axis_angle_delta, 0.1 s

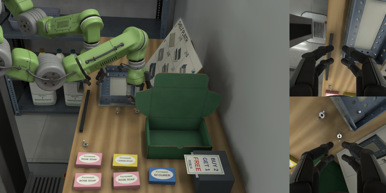R 529 -63 79, 12 -9 -99, 56 83 -1, 19, tips 19 -17 147, 18 17 146, -18 17 146, -18 -17 147. L 338 43 95, 0 0 -100, 99 13 0, 18, tips 18 17 146, 18 -17 147, -18 -18 146, -18 17 146. Base. Camera 467 -964 791, 7 79 -61, 100 -4 6

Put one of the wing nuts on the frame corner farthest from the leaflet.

right position: 1.6 -0.3 -2.6; rotation: -0.36 -0.81 0.46 3.2; gripper: 1.9; thumb: 0.0 0.0 0.0; index: 0.0 0.1 0.0; middle: 0.0 0.0 0.0; ring: 0.0 0.0 0.0
left position: -0.1 0.0 0.0; gripper: 1.9; index: 0.0 0.0 0.0; middle: 0.0 -0.1 0.0; ring: 0.0 0.0 0.0
base: 0.0 0.0 0.0
